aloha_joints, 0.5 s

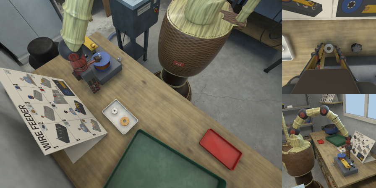R joints 38 39 36 73 0 31 -19, 528 -382 782, 0 0 -100, -32 -95 0, 35. Torso joints 268. Camera 748 3 1438, -40 -17 -90, -43 90 2
[0.655, 0.682, 0.621, 1.282, 0.000, 0.547, -0.326, 0.27, 0.268]

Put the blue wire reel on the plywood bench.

[0.655, 0.682, 0.622, 1.281, 0.000, 0.546, -0.326, 0.37, 0.268]
